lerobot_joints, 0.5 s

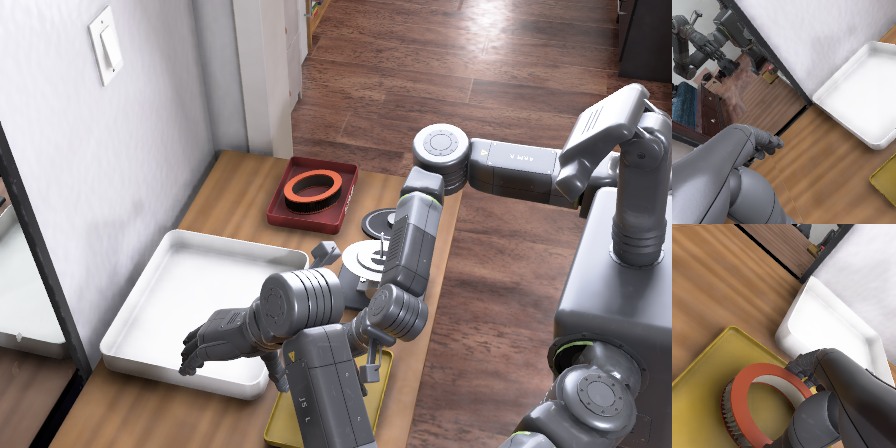R joints 98 -2 -102 99 -131 82 -81, 447 136 44, 0 0 -100, 99 16 0, 92, tips 16 -9 124, 21 98 126, 4 98 125, -13 95 122, -28 95 107. L joints 110 70 -65 111 82 -94 39, 475 335 314, 0 0 -100, -100 0 0, 96, tips 15 12 123, 21 -106 124, 4 -106 125, -13 -107 122, -28 -104 102. Torso joints 183. Base. Camera 94 845 1153, 31 -66 -68, -91 -42 -1
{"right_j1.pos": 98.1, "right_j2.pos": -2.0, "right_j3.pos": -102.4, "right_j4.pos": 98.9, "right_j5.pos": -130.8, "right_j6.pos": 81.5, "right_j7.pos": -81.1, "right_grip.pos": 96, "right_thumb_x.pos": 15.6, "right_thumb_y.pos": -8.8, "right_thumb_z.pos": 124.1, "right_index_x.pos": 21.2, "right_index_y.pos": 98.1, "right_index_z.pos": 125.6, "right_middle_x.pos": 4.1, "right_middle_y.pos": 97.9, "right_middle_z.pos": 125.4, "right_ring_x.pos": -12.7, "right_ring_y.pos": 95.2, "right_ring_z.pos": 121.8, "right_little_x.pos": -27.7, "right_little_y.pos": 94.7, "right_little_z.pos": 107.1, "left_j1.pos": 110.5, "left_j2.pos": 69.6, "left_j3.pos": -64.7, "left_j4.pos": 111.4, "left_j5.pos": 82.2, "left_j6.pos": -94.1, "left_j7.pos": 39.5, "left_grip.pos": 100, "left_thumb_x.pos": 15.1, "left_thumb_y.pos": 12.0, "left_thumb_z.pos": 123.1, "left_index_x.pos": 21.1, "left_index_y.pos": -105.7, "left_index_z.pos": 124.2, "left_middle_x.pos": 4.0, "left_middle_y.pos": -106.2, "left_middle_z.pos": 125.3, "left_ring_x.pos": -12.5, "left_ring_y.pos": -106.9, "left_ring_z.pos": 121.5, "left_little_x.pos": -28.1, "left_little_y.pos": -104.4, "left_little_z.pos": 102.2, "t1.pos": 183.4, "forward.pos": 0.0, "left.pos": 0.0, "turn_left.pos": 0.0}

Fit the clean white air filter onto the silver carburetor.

{"right_j1.pos": 101.8, "right_j2.pos": -0.8, "right_j3.pos": -91.2, "right_j4.pos": 101.0, "right_j5.pos": -122.9, "right_j6.pos": 100.3, "right_j7.pos": -72.8, "right_grip.pos": 80, "right_thumb_x.pos": 15.4, "right_thumb_y.pos": 5.0, "right_thumb_z.pos": 127.1, "right_index_x.pos": 21.2, "right_index_y.pos": 91.1, "right_index_z.pos": 126.6, "right_middle_x.pos": 4.1, "right_middle_y.pos": 94.7, "right_middle_z.pos": 125.6, "right_ring_x.pos": -12.7, "right_ring_y.pos": 93.2, "right_ring_z.pos": 121.8, "right_little_x.pos": -27.6, "right_little_y.pos": 94.2, "right_little_z.pos": 107.5, "left_j1.pos": 110.5, "left_j2.pos": 69.6, "left_j3.pos": -64.7, "left_j4.pos": 111.5, "left_j5.pos": 82.1, "left_j6.pos": -94.1, "left_j7.pos": 39.5, "left_grip.pos": 100, "left_thumb_x.pos": 15.1, "left_thumb_y.pos": 12.0, "left_thumb_z.pos": 123.1, "left_index_x.pos": 21.1, "left_index_y.pos": -105.7, "left_index_z.pos": 124.2, "left_middle_x.pos": 4.0, "left_middle_y.pos": -106.2, "left_middle_z.pos": 125.3, "left_ring_x.pos": -12.5, "left_ring_y.pos": -106.9, "left_ring_z.pos": 121.5, "left_little_x.pos": -28.1, "left_little_y.pos": -104.4, "left_little_z.pos": 102.2, "t1.pos": 183.6, "forward.pos": 0.1, "left.pos": 0.0, "turn_left.pos": 0.0}
